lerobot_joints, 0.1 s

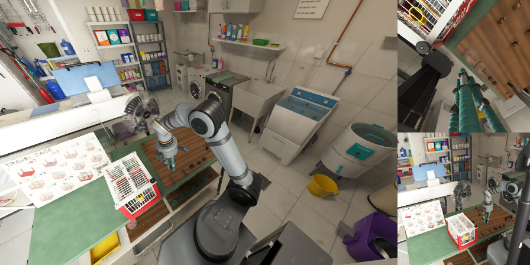R joints 81 -101 28 99 -17 62 -85, 436 -33 213, 0 0 -100, 100 -4 0, 23. Torso joints 846. Base. Camera 6 116 847, 59 -47 -66, -62 -78 0
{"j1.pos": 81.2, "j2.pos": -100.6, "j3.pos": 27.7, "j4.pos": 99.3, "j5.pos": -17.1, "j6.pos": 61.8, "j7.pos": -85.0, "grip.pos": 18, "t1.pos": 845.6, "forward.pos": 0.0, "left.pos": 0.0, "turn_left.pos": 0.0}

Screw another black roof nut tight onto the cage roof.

{"j1.pos": 75.1, "j2.pos": -100.9, "j3.pos": 25.5, "j4.pos": 97.9, "j5.pos": -18.0, "j6.pos": 66.6, "j7.pos": -95.4, "grip.pos": 0, "t1.pos": 845.6, "forward.pos": 0.0, "left.pos": -0.1, "turn_left.pos": 0.0}
